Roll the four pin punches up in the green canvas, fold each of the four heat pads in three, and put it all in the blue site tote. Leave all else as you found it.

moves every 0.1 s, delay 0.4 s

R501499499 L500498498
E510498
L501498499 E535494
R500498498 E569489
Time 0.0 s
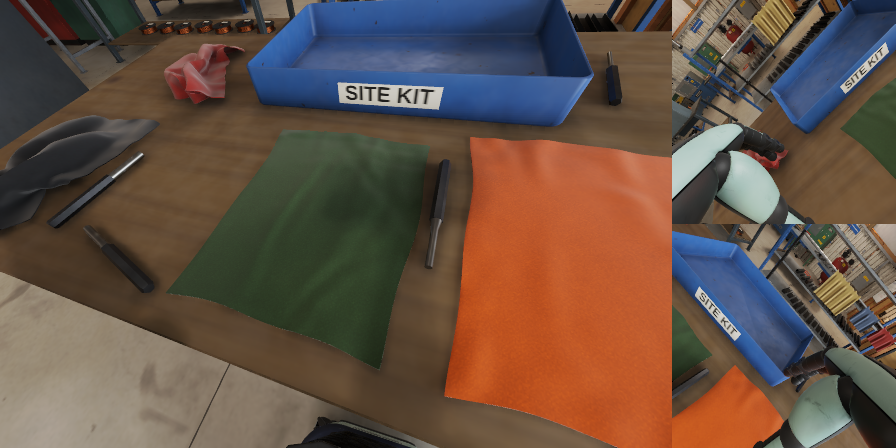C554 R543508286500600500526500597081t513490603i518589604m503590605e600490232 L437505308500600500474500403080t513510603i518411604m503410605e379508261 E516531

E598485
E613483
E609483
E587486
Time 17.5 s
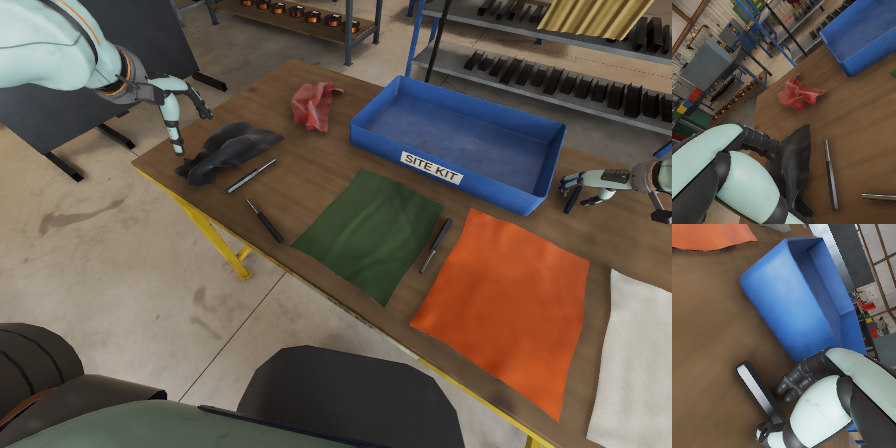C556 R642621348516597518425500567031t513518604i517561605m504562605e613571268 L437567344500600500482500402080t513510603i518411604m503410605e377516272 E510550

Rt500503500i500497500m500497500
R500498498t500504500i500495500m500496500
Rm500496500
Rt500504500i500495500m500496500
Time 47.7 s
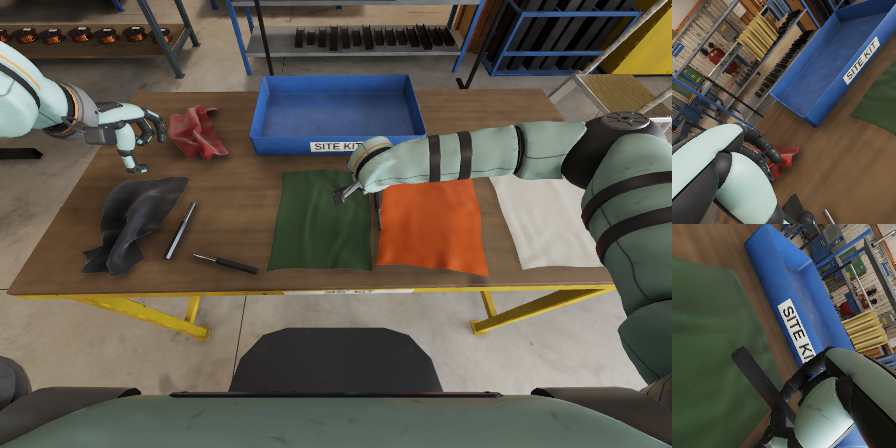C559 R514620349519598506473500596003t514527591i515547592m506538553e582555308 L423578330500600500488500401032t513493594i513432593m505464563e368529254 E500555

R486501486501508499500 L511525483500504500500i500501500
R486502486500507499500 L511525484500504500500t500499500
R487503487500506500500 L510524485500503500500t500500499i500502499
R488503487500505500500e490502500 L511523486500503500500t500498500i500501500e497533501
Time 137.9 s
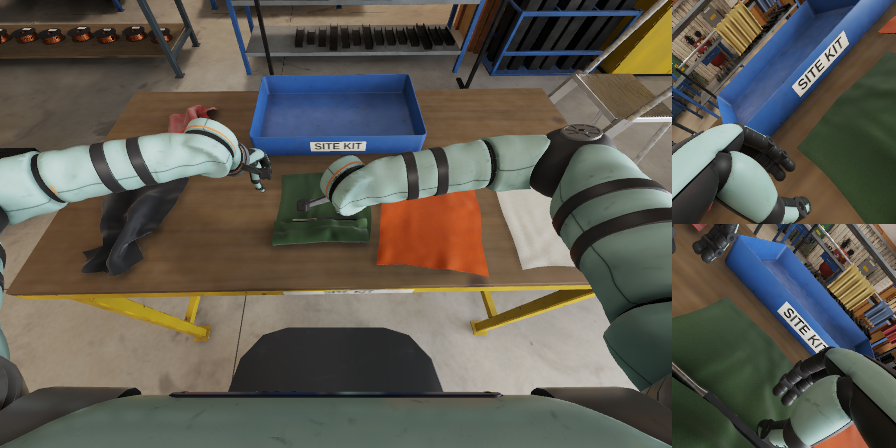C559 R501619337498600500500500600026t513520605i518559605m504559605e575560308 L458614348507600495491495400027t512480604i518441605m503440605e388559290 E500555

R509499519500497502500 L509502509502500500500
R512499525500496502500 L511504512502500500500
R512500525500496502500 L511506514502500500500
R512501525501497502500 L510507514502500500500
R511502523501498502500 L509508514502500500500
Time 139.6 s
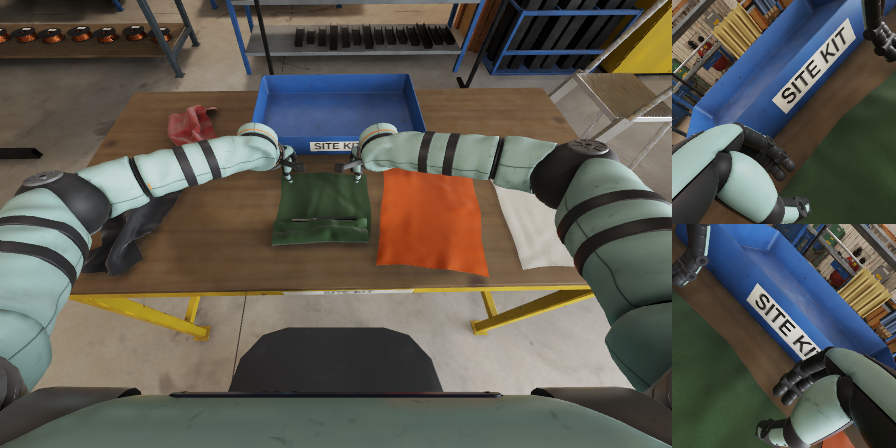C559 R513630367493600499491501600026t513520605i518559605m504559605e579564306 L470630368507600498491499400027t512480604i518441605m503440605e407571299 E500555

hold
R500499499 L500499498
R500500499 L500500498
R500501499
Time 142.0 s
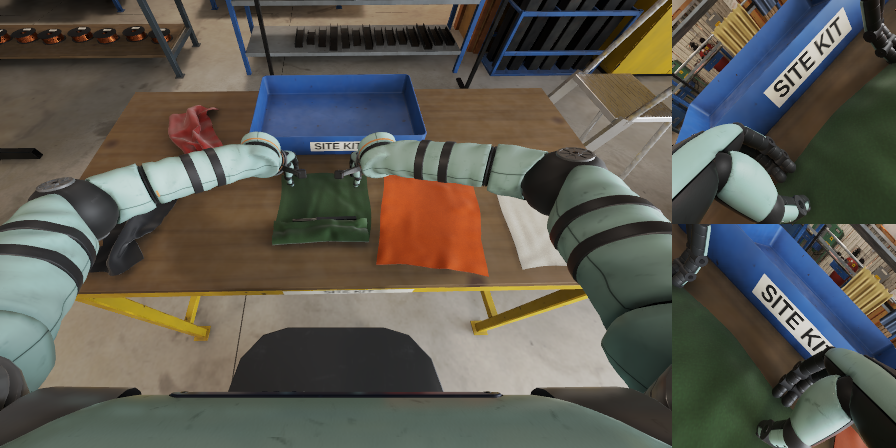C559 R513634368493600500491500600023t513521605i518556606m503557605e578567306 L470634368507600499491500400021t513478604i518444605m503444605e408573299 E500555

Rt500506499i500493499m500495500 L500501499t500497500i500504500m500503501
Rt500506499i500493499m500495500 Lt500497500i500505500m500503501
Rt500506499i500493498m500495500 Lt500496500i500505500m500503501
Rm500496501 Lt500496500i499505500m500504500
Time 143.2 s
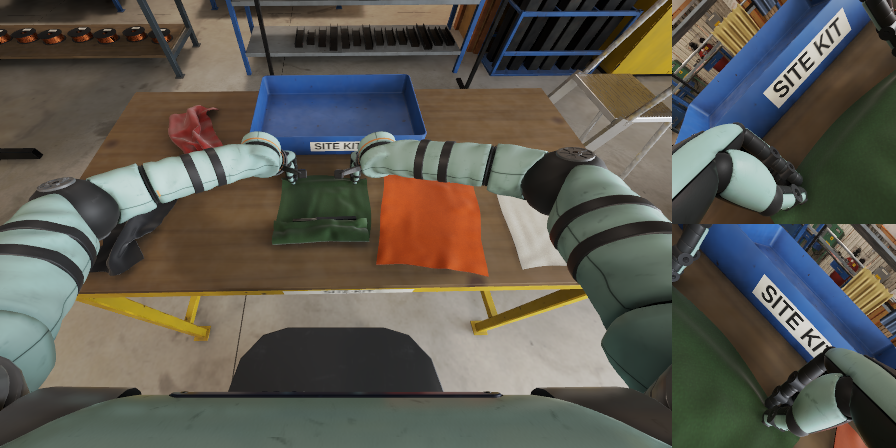C559 R513634368493600499491500600000t513531605i519542605m504541606e578567306 L470634368507600499491500400003t513471605i518459605m504451605e408573300 E500555

L500500500i497519490
Li497519489m501507497
L500499500t506479488
L500500499
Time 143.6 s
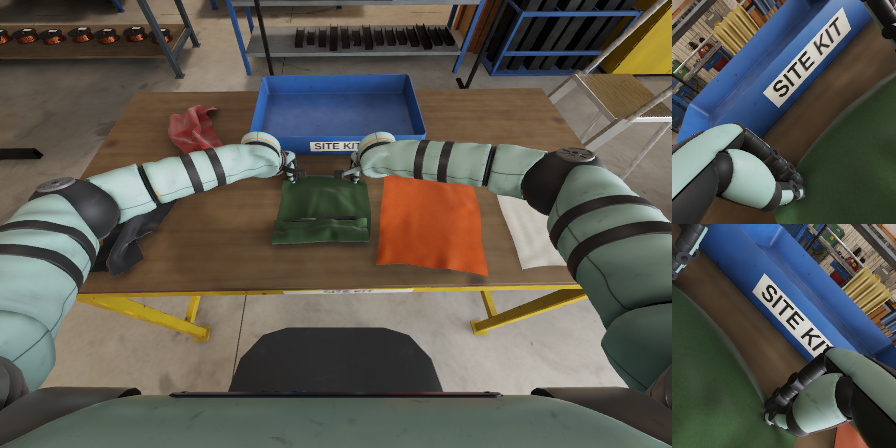C559 R512634368493600499491500600000t513533605i518540605m502539604e577567306 L470634368507600499491500400000t513466604i518460605m503454604e408573300 E500555

R500501498 L500500498
R500501497 L501500497
R500501497 L501501497
R500501496 L500501497
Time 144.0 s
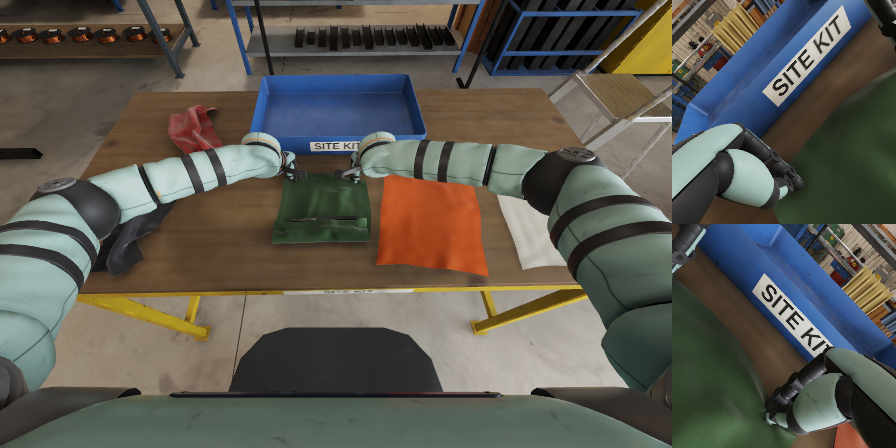C559 R513634368493600499492500600000t513534605i518541605m503540605e578567306 L470634368507600499491500400000t511458601i517464603m504457603e408573299 E500555

L500500496
R501502497m501490494 L500500496
R501502496 L500500497
R501501496 L500501497
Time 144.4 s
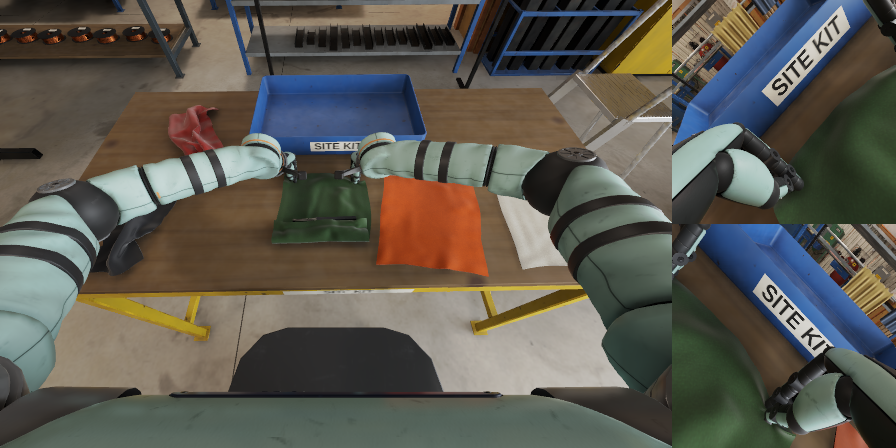C559 R513634367493600499492500600000t512534605i518541605m503540605e578567306 L470635368507600499491500400000t511458601i517463603m504457603e408574299 E500555

R500501496 L500501497
R500502497 L500501497
hold
hold
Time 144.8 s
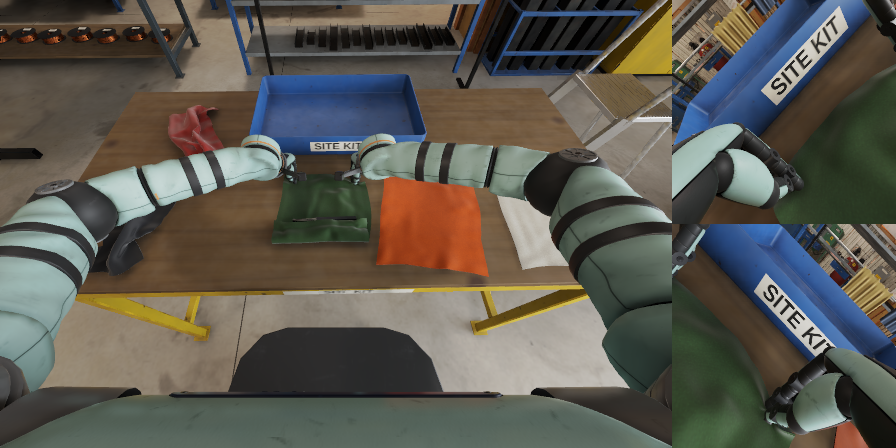C559 R513634366493600499492500600000t513534605i518541605m504540605e579567306 L470634367507600499491500400000t511458601i517463603m504457603e407574299 E500555

hold
R501501498
hold
hold
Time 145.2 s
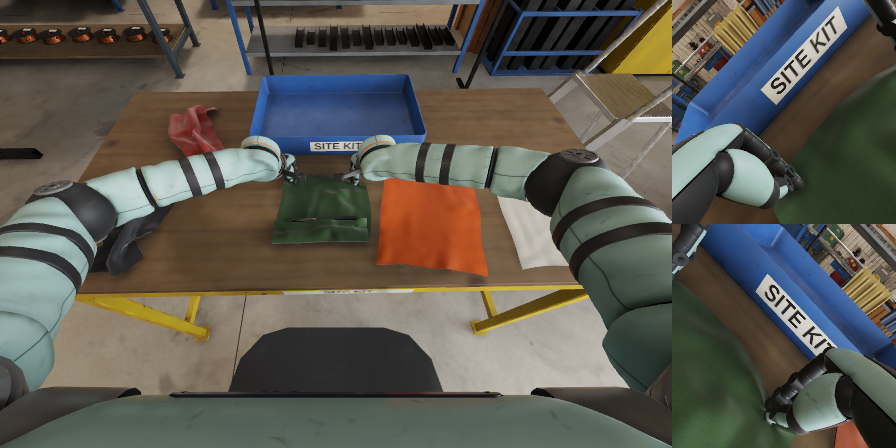C559 R512634366493600499491500600000t513534605i518541605m504540605e579567306 L470635366507600499491500400000t511458601i517463603m504457603e407574299 E500555

hold
R501499498 L501499498
R501497498 L501496497
R501494497 L501493496
R500490495 L500490496
R500488495 L500488495
R501489496 L501489495
R501493497 L501493497
Lt505482490i498512493m500506497
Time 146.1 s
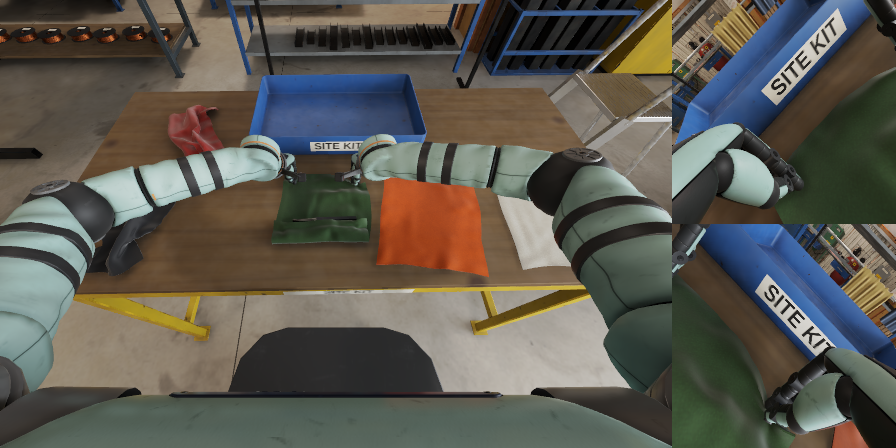C559 R513633365493600499492500600000t513534605i518541605m504540605e580566305 L470633365507600499491500400000t511458601i517463603m504457603e406573298 E500555

Lt503489494i499507496m499502499
Lt501497498i501502499m499499501
Lt501501500i502499501m499497502
Lt501507501i503494502m499493502
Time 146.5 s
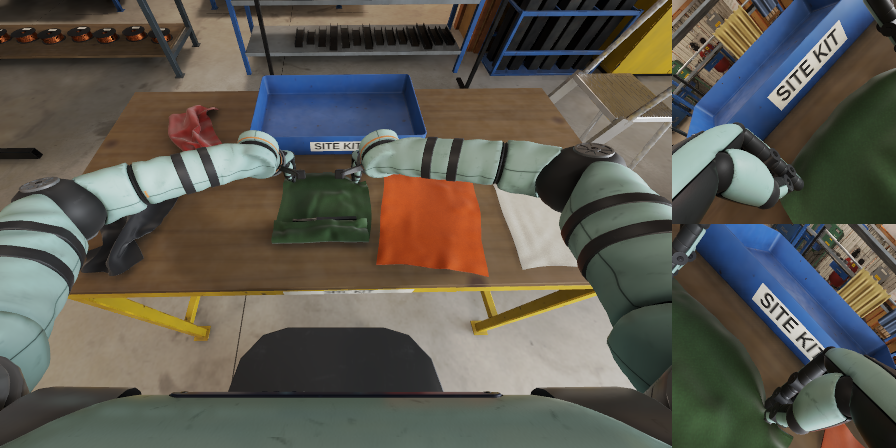C559 R513629363493600499492500600000t513534605i518541605m504540605e581564306 L470630364507600499491500400000t511458601i517463603m504457603e405572298 E500555

L500498499501500501500t500518502i502484504m499489502
L500499500t500524502i502479503m499486502
L501499501501499501500t500521501i501481501m500486500
Lt500513501i500486500
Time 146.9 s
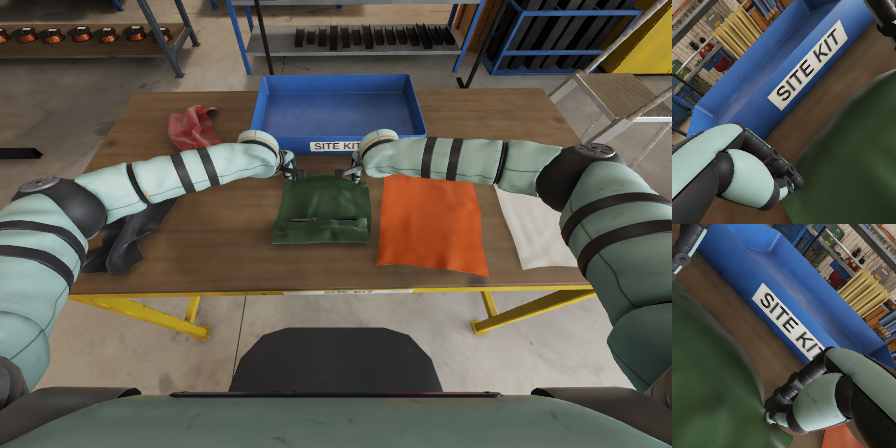C559 R513629363493600499491500600000t513534605i518541605m504540605e581564305 L470630364507600499491500400000t511459601i519462604m503455604e405572298 E500555

L501499500501499501500t501506500i499494498m501495499
L500499500501500502500i498497499
L500499501i498500499
L501499501501499501500t501500501
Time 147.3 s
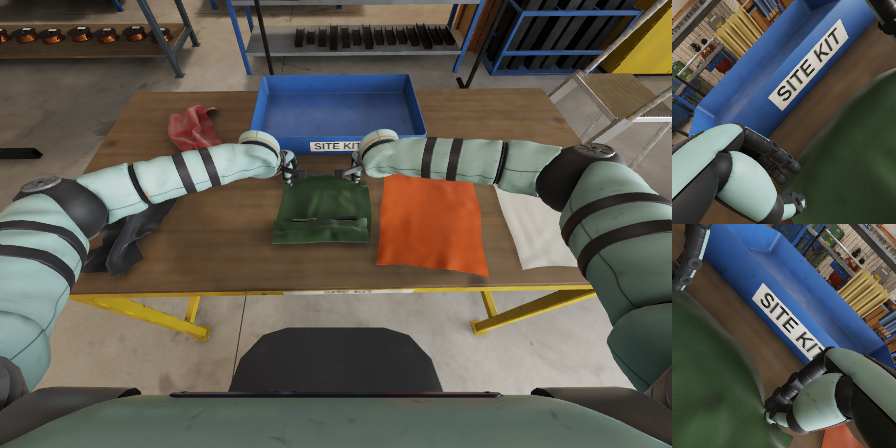C559 R513629363493600499491500600000t513534605i518541605m504540605e581564305 L470630364506600500492501400023t511479603i521443607m502441607e405572298 E500555

L501499500501499501500i499500500
Lm501501500
L500498500501500501500i499500499
hold
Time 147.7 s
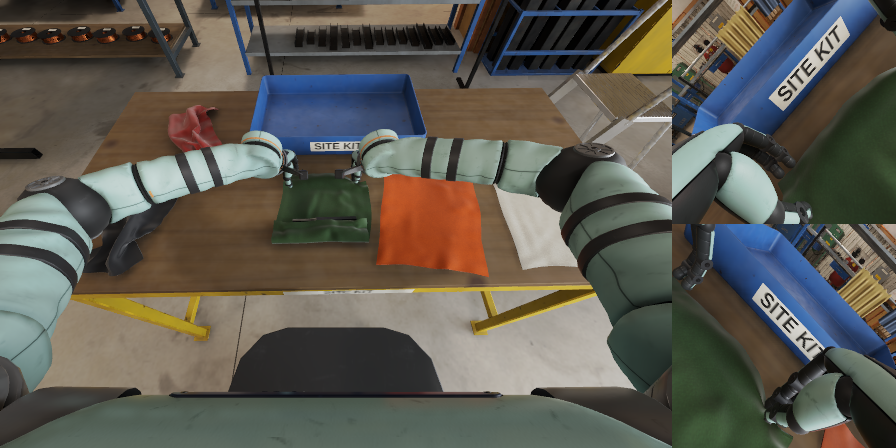C559 R513629363493600499491500600000t513534605i518541605m504540605e581564305 L470630365504600501492501400035t511484603i519437606m503437606e406572299 E500555

L501499500t501500500
hold
hold
hold
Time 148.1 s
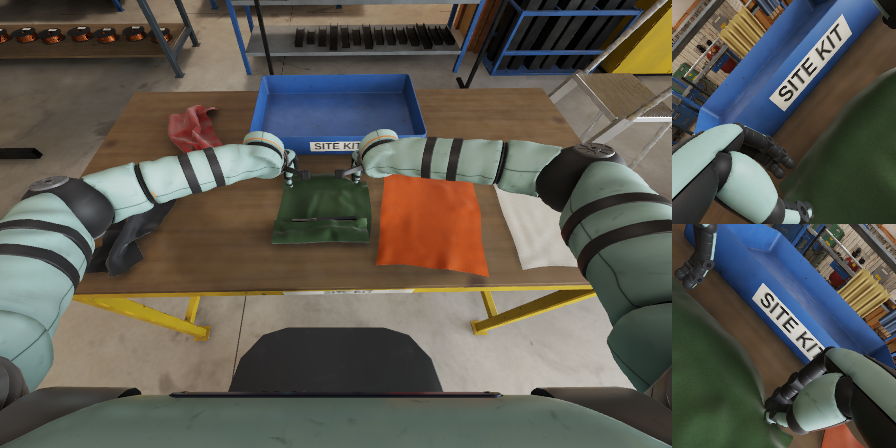C559 R513629363493600499491500600000t513534605i518541605m504540605e581564305 L470630366502600503493503400034t512484604i518437606m503437606e407572299 E500555

L500499498500500502500
L500501498500499503500
L500503499500499504500
L501503499499500505500
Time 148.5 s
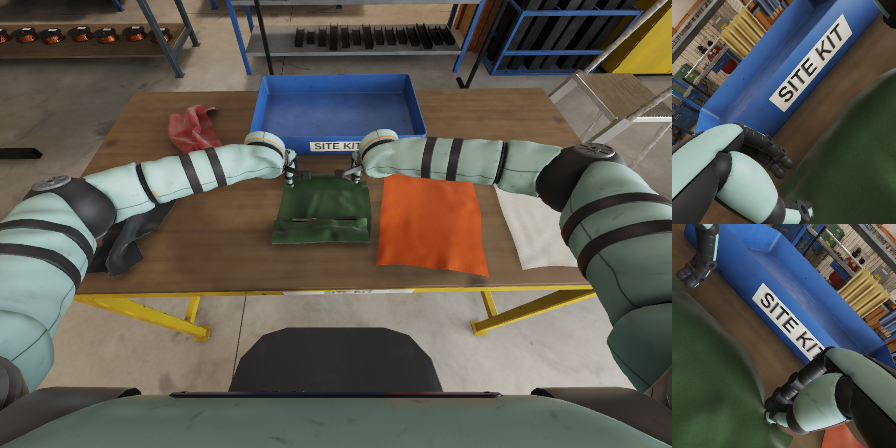C559 R513629363493600499491500600000t513534605i518541605m504540605e581564305 L470630366502600503493503400034t513484604i518437605m504437606e407572299 E500555

L501503499499500505500
L501502499500500504500
L500501499500500503500
L500500499500500502500
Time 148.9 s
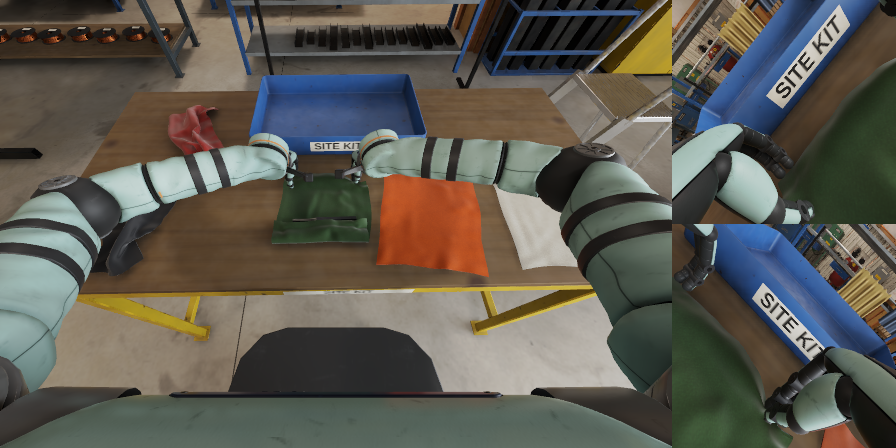C559 R513629363493600499491500600000t513534605i518541605m504540605e581564305 L470632366497600502494502400034t513484604i518437605m504437606e409573300 E500555

hold
hold
L501499498
L501500498
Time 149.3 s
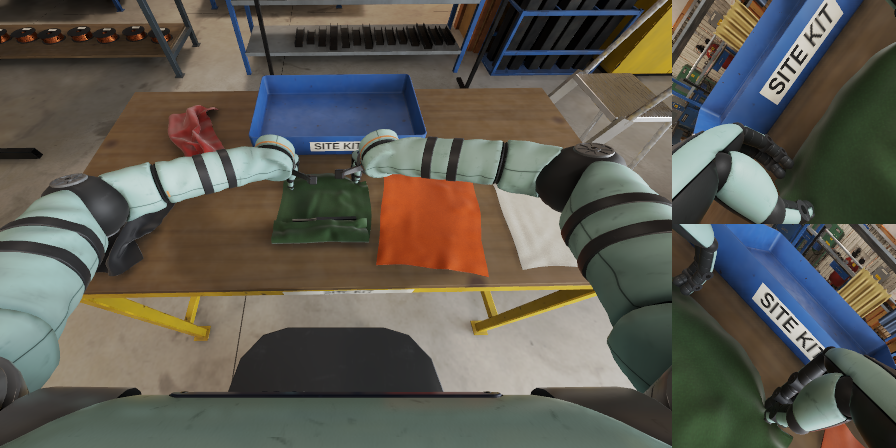C559 R513629363493600499491500600000t513534605i518541605m504540605e581564305 L470633366491600501494501400034t513484604i518437605m504437606e411573301 E500555

L500500499
L499500499
L500501499
hold
L500501499
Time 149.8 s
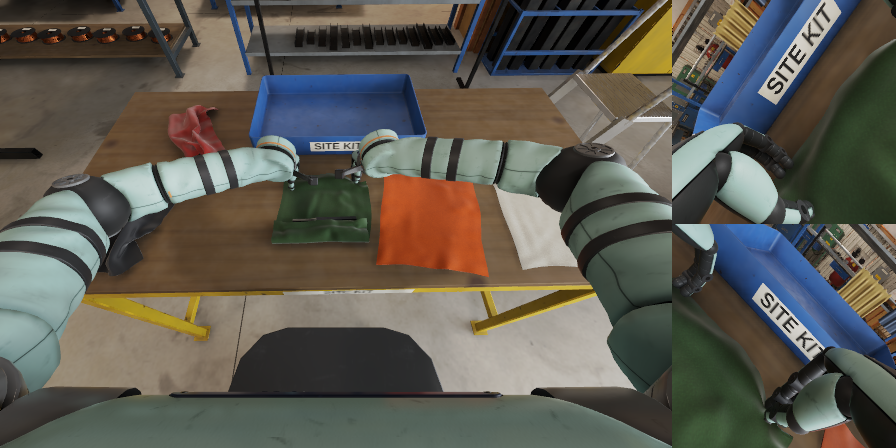C559 R513629363493600499491500600000t513534605i518541605m504540605e581564305 L470634366491600502494501400034t513484604i518437605m504437606e412573301 E500555

hold
hold
Lt500499500i500501501
L499502499
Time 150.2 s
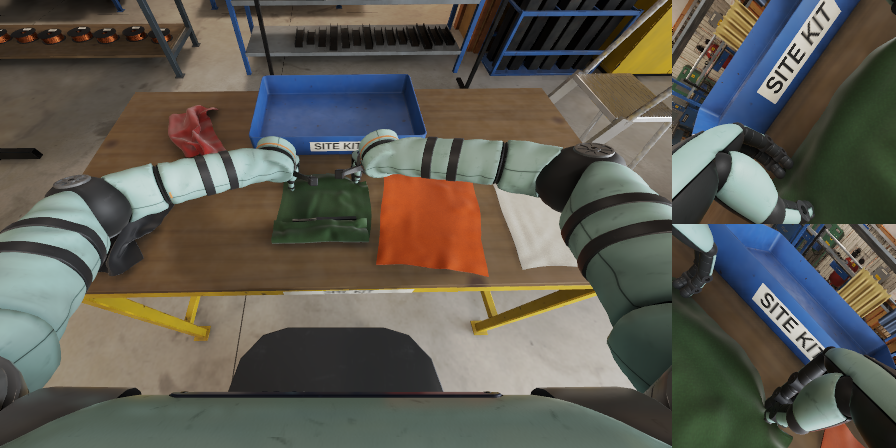C559 R513629363493600499491500600000t513534605i518541605m504540605e581564306 L470634366491600502494501400034t513484604i518437605m504437606e412574301 E500555

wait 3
Lt500495500i500506500m500506500
hold
L500501499i500507500m500506500
L500502498t500496500i500507499m500506499
Lt500496500i500507499m500506499
Lt500496500i500507500m500506500
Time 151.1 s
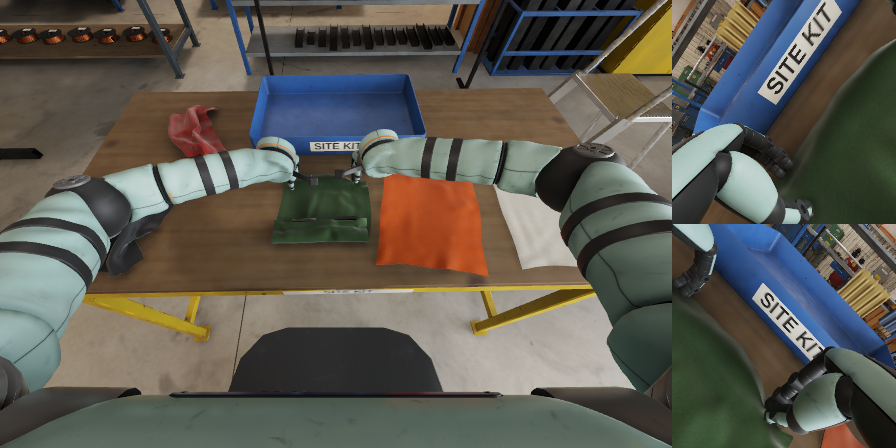C559 R513629364493600499491500600000t513534605i518541605m504540605e581564306 L470634366491600502493502400030t513482604i518439606m504440606e411574301 E500555

L499501498t500495500i500505500m500505500
Lt500495500i500505500m500504500
Lt500495500i500507500m500505500
Lt500495500m500505500
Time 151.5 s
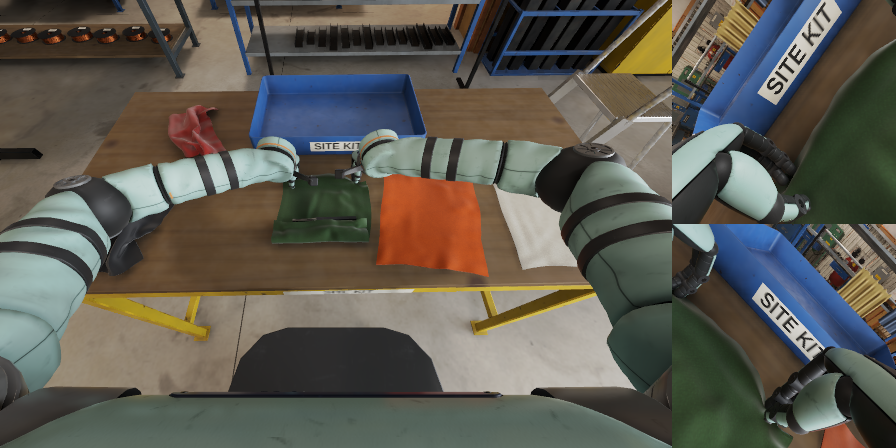C559 R513629364493600499491500600000t513534605i518541605m504540605e581564306 L470634366491600502494502400019t513478605i517446605m504447605e412574301 E500555

L499502498t500495500i500506500m500505500
Lt500495500i500508499m500505500
Lt500495500i500507499m500505500
L500502498t500494500i500507498m500505500
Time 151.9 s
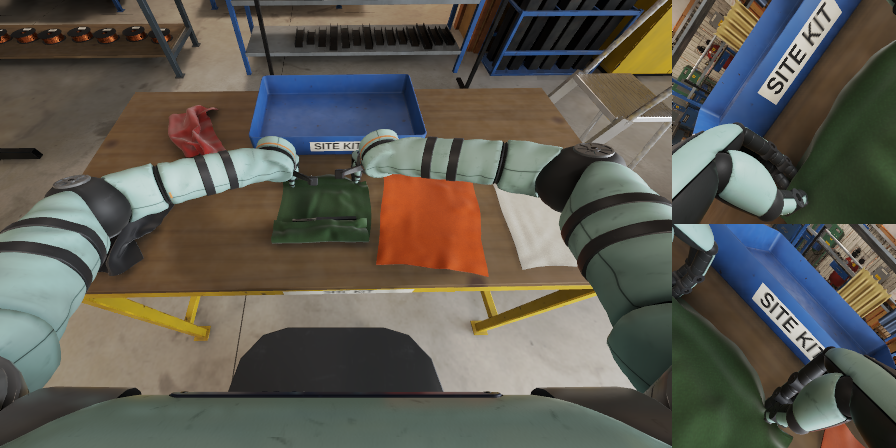C559 R513629364493600499491500600000t513534605i518541605m504540605e581564306 L470634366491600502494502400008t513473605i517451606m504453605e412574301 E500555

Lt500493499m500505499
Lt500492497i500506498m500503498
Lt502479492i498514494m500508496
Lt504469485i497521489m501511494
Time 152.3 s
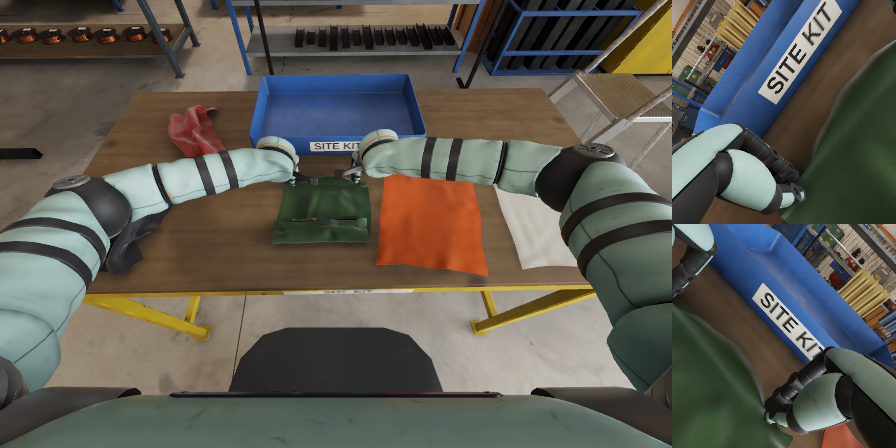C559 R513629364493600499491500600000t513534605i518541605m504540605e581564306 L470634366491600502494502400000t513469605i518457606m504458606e411574301 E500555

Lt504466482i496522487m501512493
hold
L499501498
L499501497
hold
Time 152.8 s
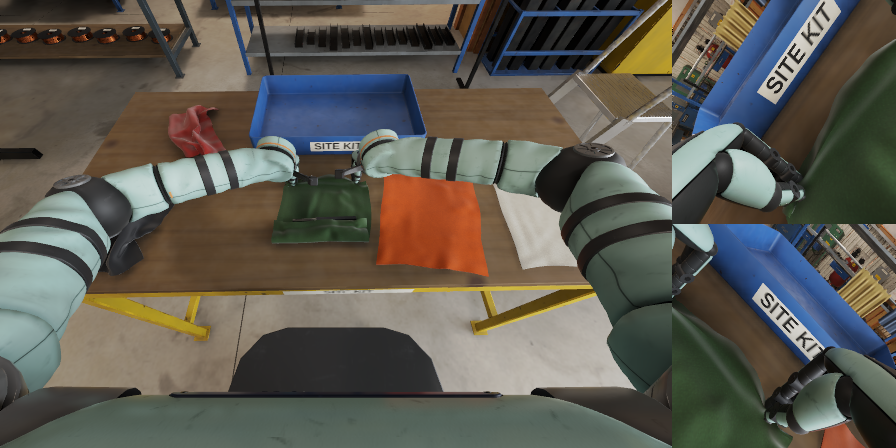C559 R513629364493600499491500600000t513534605i518541605m504540605e581564306 L470634366491600502494501400000t513468605i519459605m503461605e412574301 E500555

L500502497
hold
L500502496
hold
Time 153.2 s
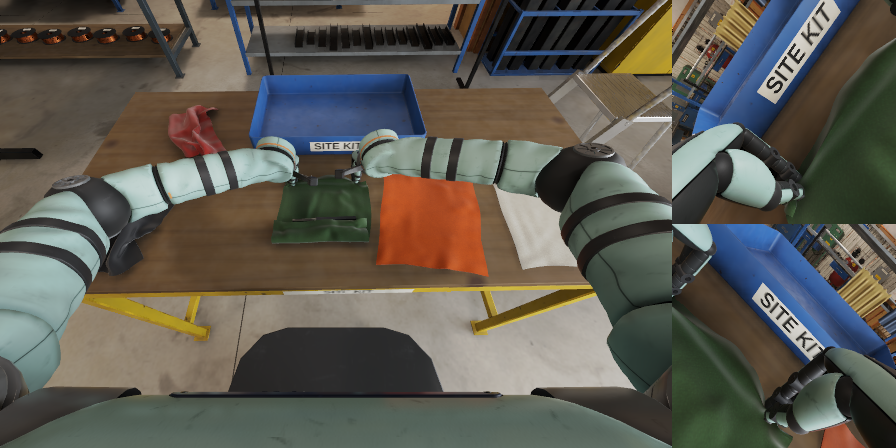C559 R513629364493600499491500600000t513534605i518541605m504540605e581564306 L470634366491600502494501400000t513467605i518458605m504461605e411574301 E500555

L499502497
L499502497
hold
hold
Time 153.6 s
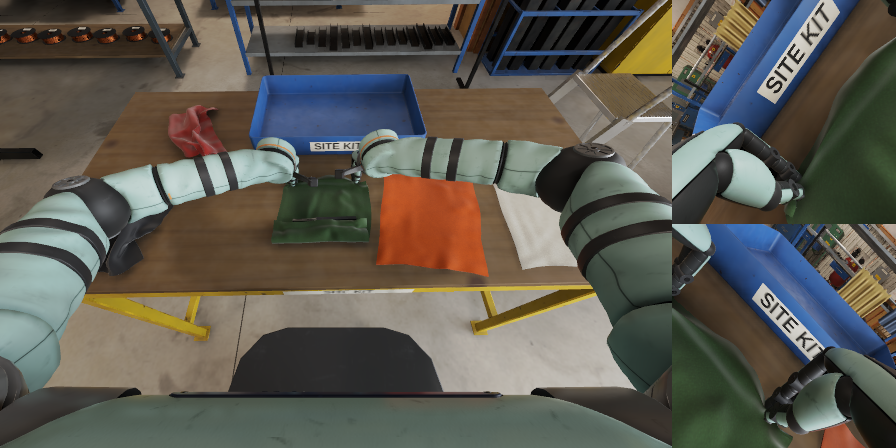C559 R513629364493600499491500600000t513534605i518541605m504540605e581564306 L470634365491600502494502400000t513467605i518458605m504461605e411574301 E500555

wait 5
R500497498 L499498495499501498500
R500495496500499500500 L499492492498501495500
R500493494 L499486490498501493500
R500491492 L499482488499501493500
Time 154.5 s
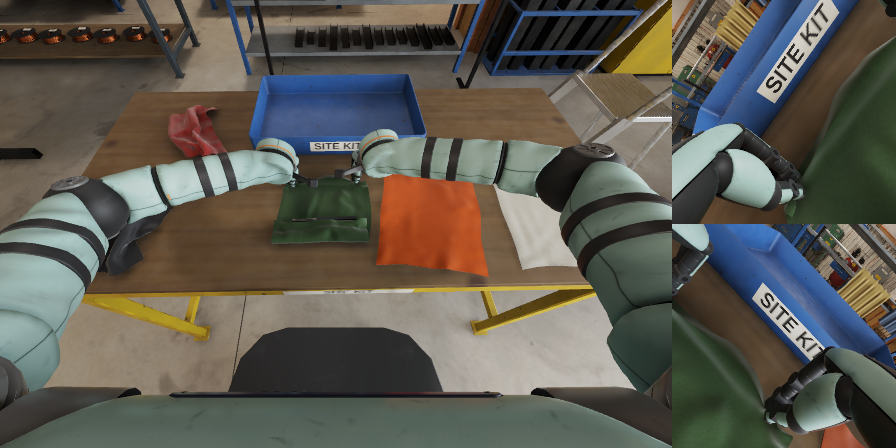C559 R513629363493600499491500600000t513534605i518541605m504540605e581564306 L470634365491600502494502400000t513467605i518458605m504461605e411574300 E500555

R500488490501500500500 L499480487499501495500
R501487489 L500481486499501497500
R501485487501500500500 L500482485501500499500
R500482485502500501500 L500482484502500500500
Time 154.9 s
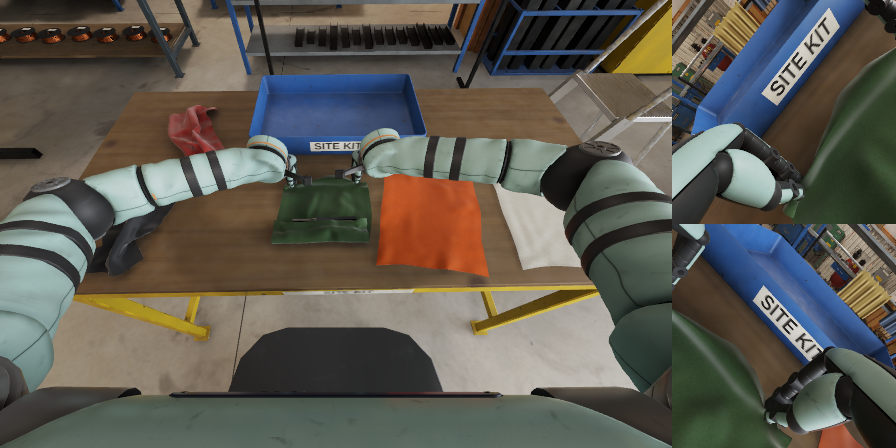C559 R513627362493600499491500600000t513534605i518541605m504540605e582564305 L470630361499600500492500400000t513467605i518458605m504461605e407573299 E500555

R500482483502500501500 L500482483502500500500
R501483482502500500500 L501484483502500500500
R500485480502500500500 L501487482502500500500
R500488480502500500500e505493499 L500489481502500500500
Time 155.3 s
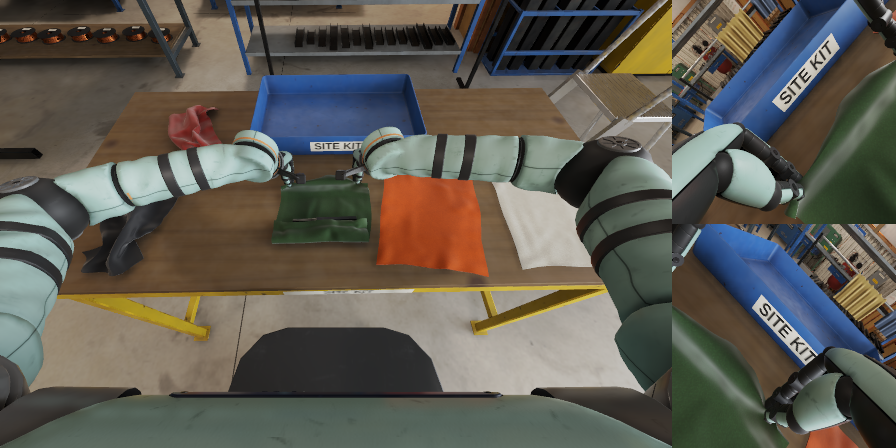C559 R513622357493600501491498600000t513534605i518541605m504540605e585561305 L470622355503600501491501400000t513467605i518458605m504461605e401570297 E500555

R500491479502500500500 L500490479503500500500
R501492478502501500500 L501491478
R501493477502501500500 L500493477502499500500
R500495477502500500500 L500495477502500500500e495499496
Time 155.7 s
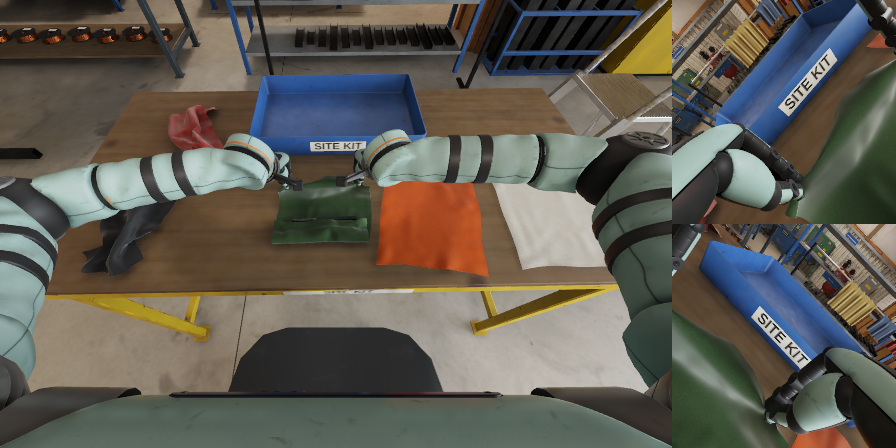C559 R513615349492600505491494599000t513534605i518541605m504540605e589559304 L470616348503600504491505400000t513467605i518458605m504461605e397568295 E500555

R500497478502500500500 L501498478502500500500e495500496
R500499478502500500500 L501500478502500500500
R500503478502500500500 L501503478
R500506479 L500505479501500500500
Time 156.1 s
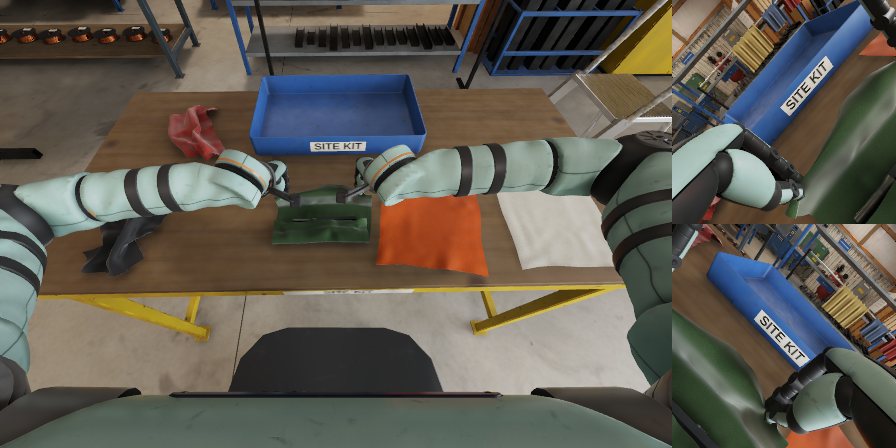C559 R513612340492599509492491599000t513534605i518541605m504540605e592558303 L470613339504600509492509401000t513467605i518458605m504461605e394568293 E500555

R500507482501500500500 L500507481501500500500
R500507484 L501507484501500500500
R500506488 L501505488
R501504492e499503500 L500504492
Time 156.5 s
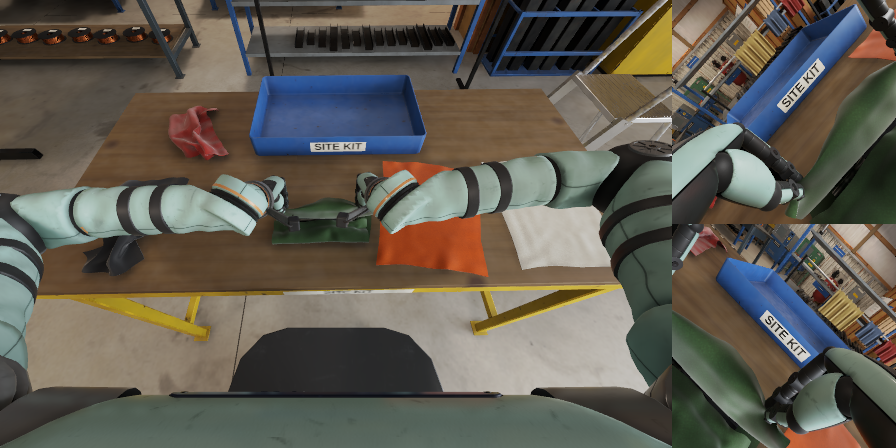C559 R513613331492599512492487599000t513534605i518541605m504540605e593560302 L470614329504599511492512401000t513467605i518458605m504461605e392569291 E500555

R501502495e499500501 L500502495
L500499498501500500500
R500498499
R500498499501500500500
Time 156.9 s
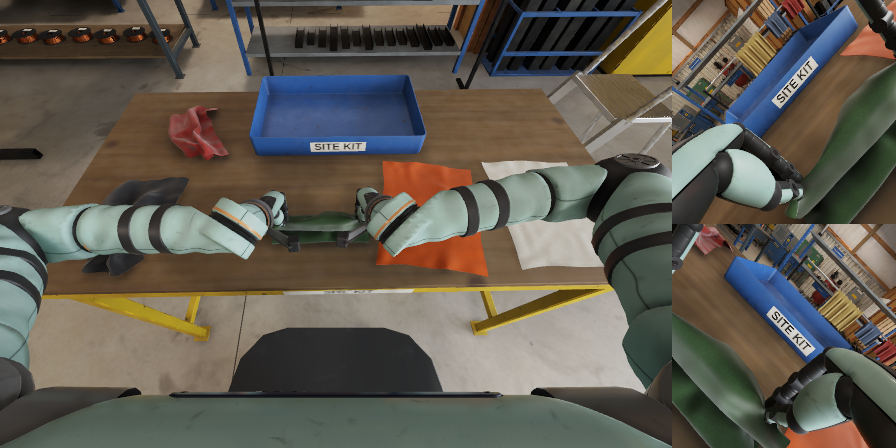C559 R513616325492599513492486599000t513534605i518541605m504540605e592564301 L470617324504599513492513401000t513467605i518458605m504461605e392573288 E500555

hold
hold
hold
R500500496 L501500496
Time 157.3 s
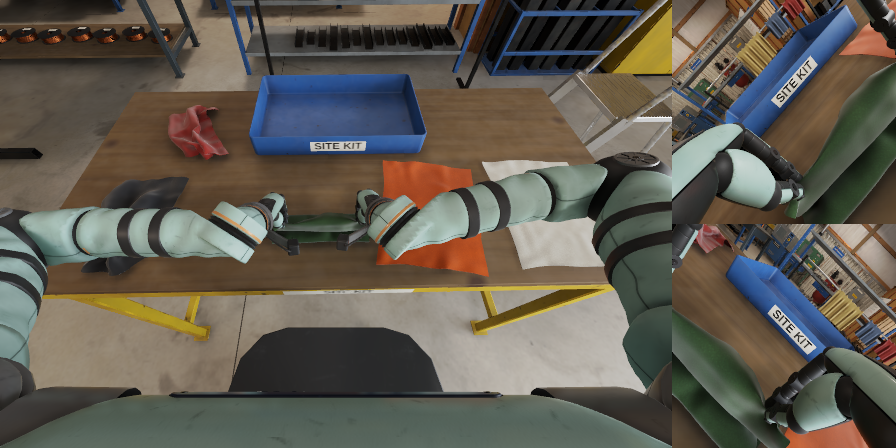C559 R513617324492599513492486599000t513534605i518541605m504540605e592564301 L470617323504599513492514401000t513467605i518458605m504461605e392574287 E500555

R500502493 L501501493
R501503490 L501502490
R501504488 L501503488501500500500
R500505487501501500500 L501504488
R500506487 L501504488501500499500e500505496
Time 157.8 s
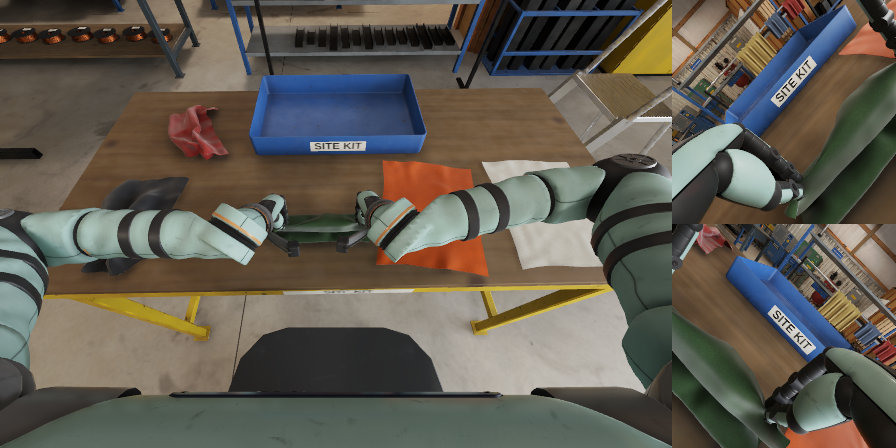C559 R513617323492599514492486599000t513534605i518541605m504540605e592565301 L470618322504599513492514401000t513467605i518458605m504461605e392574287 E500555

R500506488 L500505488e500505496
R500506488 L500506488e500506495
R501507487501500500500 L501506488501500500500e501508495
R500507487 L501506488e501508495
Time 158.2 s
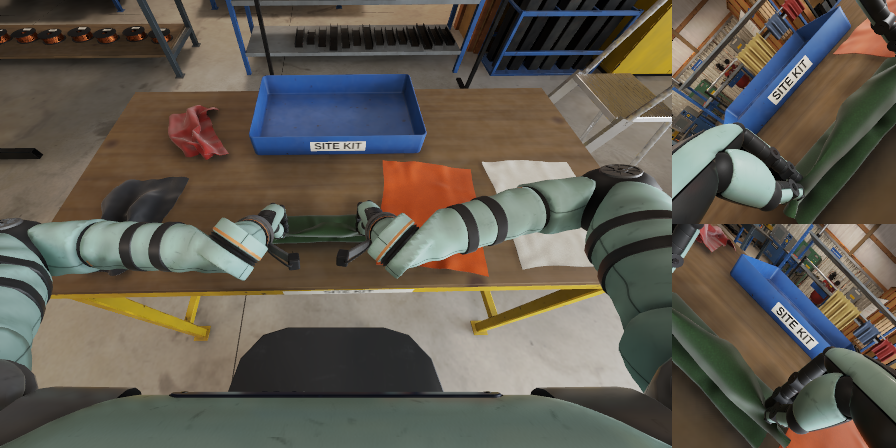C559 R513620318492599514492485599000t513534605i518541605m504540605e592568300 L470620317505599514492515401000t513467605i518458605m504461605e392577286 E500555

R500507488501500500500 L500507488501500500500
R500507489 L500508488501500500500
R501508489501500500500 L500508489
R500508489 L500507490
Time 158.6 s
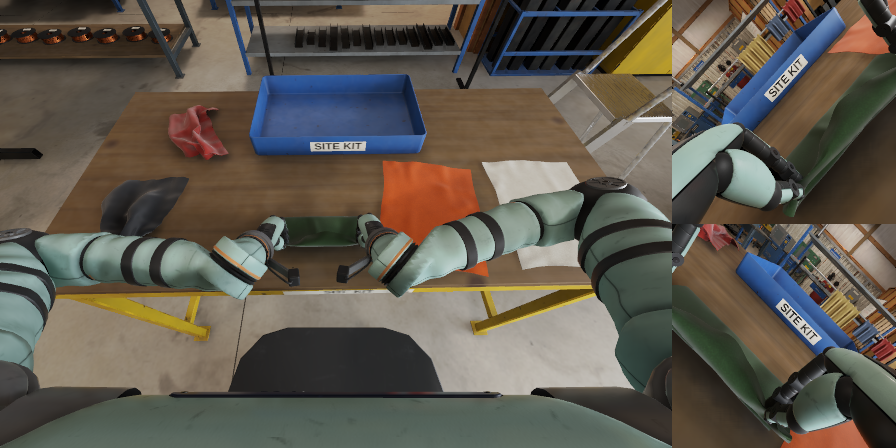C559 R513623313492598515492484598000t513534605i518541605m504540605e591573298 L471623312505599515492516402000t513467605i518458605m504461605e391580283 E500555

R500507490e498505498 L501507491
R500506493 L501506492
R501504495 L500504494
R501503496 L500503496
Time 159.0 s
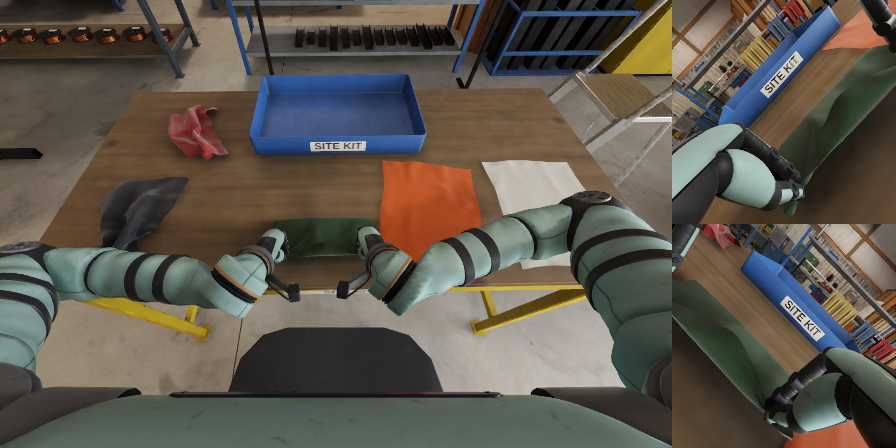C559 R513627309492598517492483598000t513534605i518541605m504540605e591578296 L470627308505599516492517402000t513467605i518458605m504461605e391584280 E500555

R500501497 L500501497
hold
hold
hold
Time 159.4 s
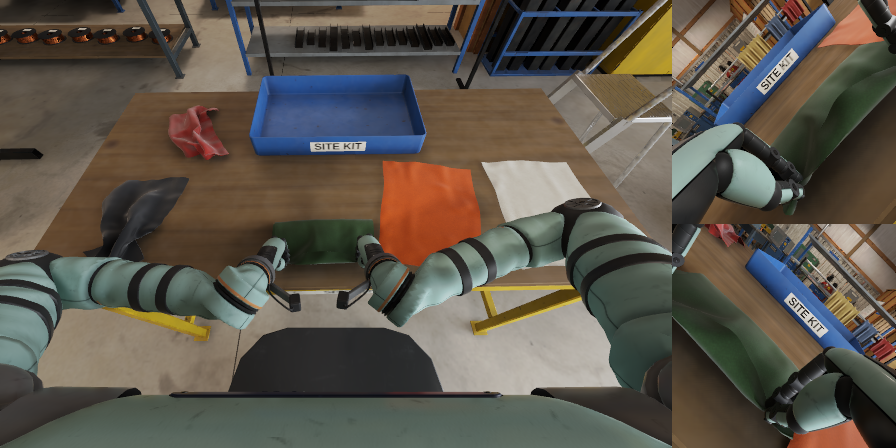C559 R513630306492598517492483598000t513534605i518541605m504540605e590580295 L471630305505599516492517402000t513467605i518458605m504461605e392587278 E500555

R501498498t504528485i497482490m500492495 L500498499t503471485i497520489m500508495
Rt502513494i499498499m499502499 L500498498t501486493i499506496m500497498
R500497497t500494499i500511500m499510499 L500497497t500505499i499490500m499487501
R500497496t500487500i500515500m500514500 L500497496t499512500i499485500m499484500
R500497496t500484500i499517499m501514500 L501497496t499515500i499484499m499483500
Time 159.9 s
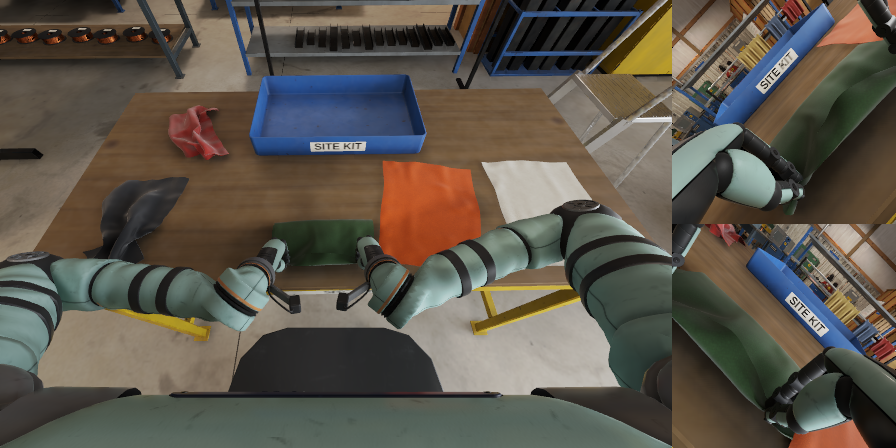C559 R513631306492598517492483598000t513534605i518541605m504540605e590581295 L471631305505599516492517402000t513467605i518458605m504461605e392587278 E500555

R500497496t500488500i500511499m500511501 L501497496t500511501i500489500m499490500
R500497497t500495500i500504500m500506501 L500497497t500504500i500496500m500496500
R500498497m500502501 L500498497
Rt500501501i500499501 L500498498i500502500
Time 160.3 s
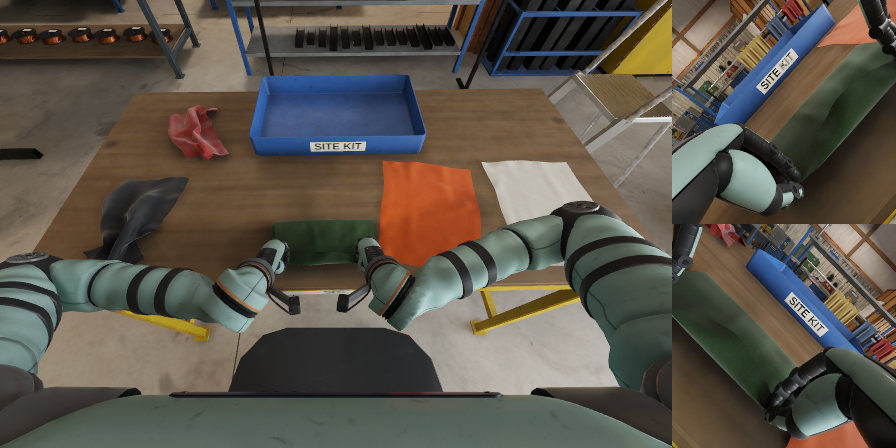C559 R513630305492598517492483598004t513531604i518548605m503548604e590581294 L470630304505599516492517402005t513469604i518451605m504451605e391587277 E500555

R500498498t500501500 L501498498
Rt500501500 Li500501500
hold
hold
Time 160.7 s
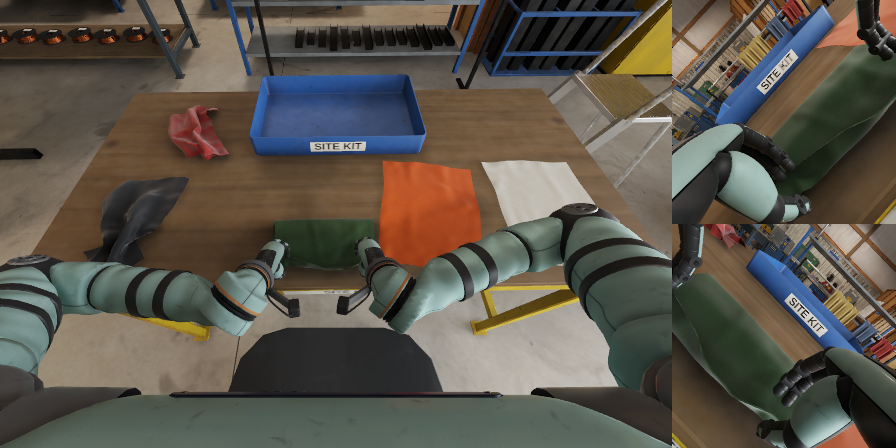C559 R513629304492598517492483598026t513520604i518559605m503558605e590582294 L470629303505599516492517402025t513479604i518441605m504442605e391588277 E500555

R501495499497500500500 L500494499496501500500e499493507
R501490499493500499500 L500490499491501500500e498487511
R500487500490499499500 L500488500487502500500
R500484500489499499500 L501485501485504500500
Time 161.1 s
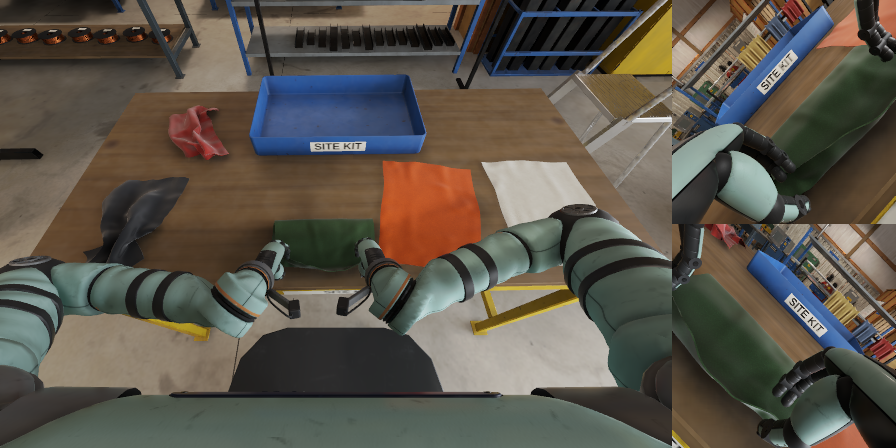C559 R513629304492598517492483598024t513521604i518558606m504558605e590582294 L471629303505599516492517402024t513479604i518442605m504442605e392588277 E500555

R500485499493500499500e500484509 L502484500489505500500e499504495
R499487499496500500500 L500484500494505500500e503536471
R498488501 L495486501497505500500e515560448
R498489503 L489488504499505500500e528566439
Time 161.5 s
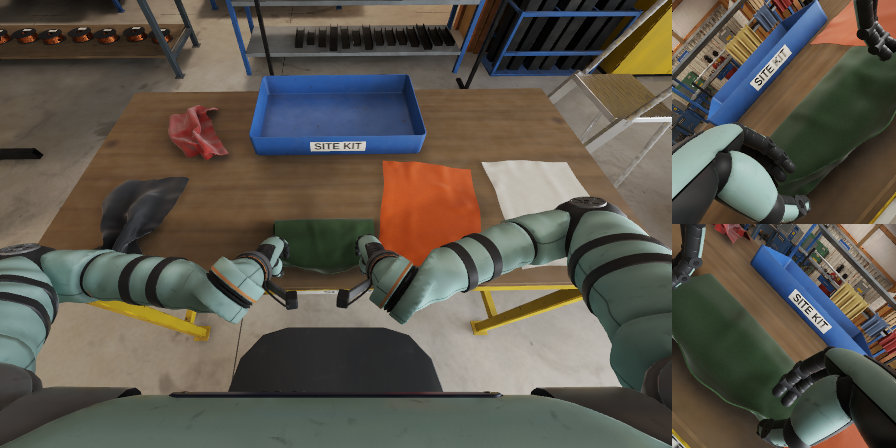C559 R513626304493599507492492599024t513521604i518558606m504558605e591579296 L471626303505600504490505401024t513479604i518442605m504442605e391584280 E500555

R497489506500500499500 L483489506500505501500e522542454
R496491508500501499500 L479490508501506501500e501511479
R494491511 L476490512501506501500e483491492
R493492513500501499500 L472490514500507501500e477484495
